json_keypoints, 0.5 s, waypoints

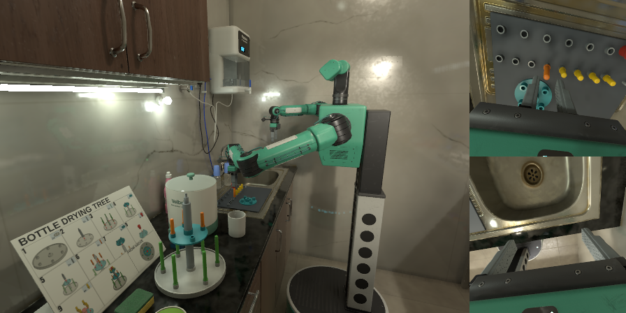R 476 -451 288, 0 1 -100, -1 -100 -1, 110. L 608 83 98, 0 1 -100, 0 -100 -1, 27. Base. Camera 120 1424 609, 33 -91 -23, -94 -34 -2
{"right": {"points": [476.4, -451.2, 408.3, 477.2, -385.6, 288.7, 475.7, -515.6, 288.0]}, "left": {"points": [607.8, 81.9, 217.6, 607.7, 59.4, 97.5, 607.5, 105.9, 97.7]}, "base": [0.0, 0.0, 0.000]}

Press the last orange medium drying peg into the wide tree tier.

{"right": {"points": [476.6, -450.6, 408.1, 476.3, -385.5, 288.2, 476.5, -515.5, 288.1]}, "left": {"points": [608.5, 84.5, 217.6, 608.8, 61.9, 97.5, 608.8, 108.4, 97.7]}, "base": [0.0, 0.2, 0.000]}
